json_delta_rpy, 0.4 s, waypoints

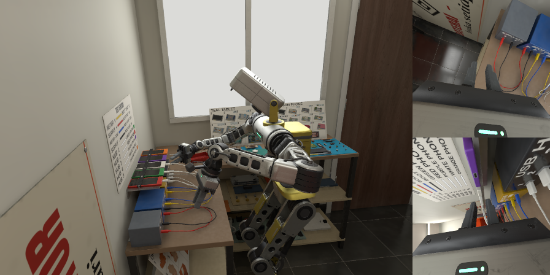R 560 -120 157, 69 72 -6, -1 -8 -100, 21. L 447 370 206, 43 6 -90, 14 -99 0, 21. Base. Camera 448 1152 740, -6 -94 -34, -99 8 -6

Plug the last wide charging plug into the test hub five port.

{"right": {"position": {"x": -39.4, "y": -49.4, "z": 11.6}, "rotation": {"roll": -25.7, "pitch": 2.0, "yaw": -11.0}}, "left": {"position": {"x": -0.3, "y": 0.3, "z": -0.6}}}
